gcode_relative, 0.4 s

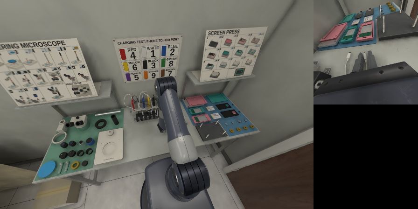R 421 -185 19, 20 -89 -41, -98 -22 0, 16. Base. Head -12 48. Camera 18 137 762, 65 -14 -74, -21 -98 0

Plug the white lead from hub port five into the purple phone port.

G91 G1 X-0.3 Y-2.0 Z-6.8
